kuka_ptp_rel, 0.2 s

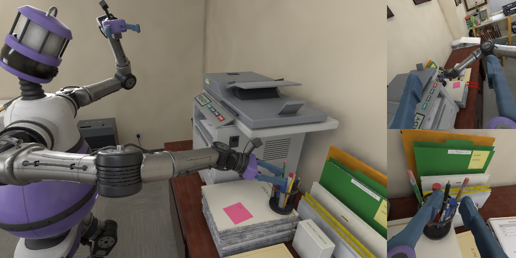R joints 97 31 -115 64 -154 47 102, 807 -344 286, 89 -32 -31, -37 -92 -10, 27. L joints 98 36 -24 109 -78 73 12, 356 104 712, 35 -93 -14, -93 -34 -14, 100. Torso joints 219. Camera 405 -815 709, 22 88 -42, 97 -24 0

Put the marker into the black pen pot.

R: PTP_REL {A1 3.52, A2 2.60, A3 -1.16, A4 6.99, A5 0.83, A6 3.54, A7 0.48}
R: GRIP(37.6)
L: PTP_REL {A1 0.14, A2 -0.06, A3 -0.02, A4 -0.21, A5 0.03, A6 0.07, A7 -0.06}
SET_torso({t1 -1.1})
